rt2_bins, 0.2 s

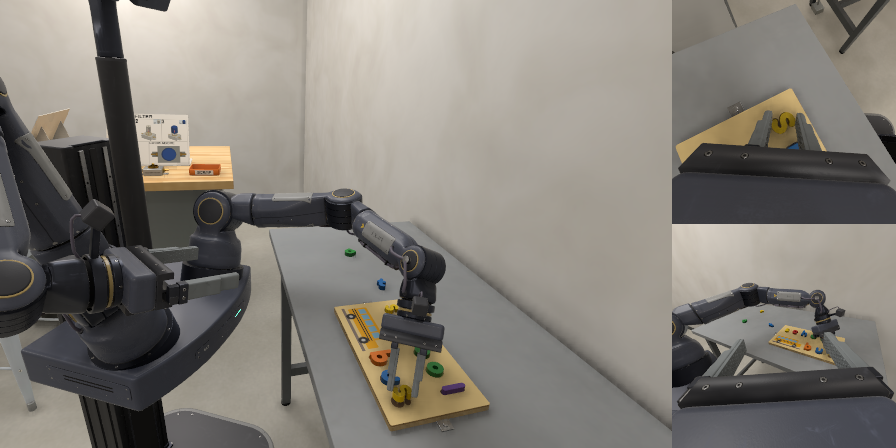R 295 -226 293, 51 84 -17, 86 -52 4, 110. L 597 -112 47, -2 -56 -83, -100 4 0, 32. Base. Camera 581 -654 558, -21 91 -36, 97 24 5

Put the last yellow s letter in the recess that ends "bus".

0 128 128 128 128 128 128 0 128 127 122 128 128 128 255 128 128 128
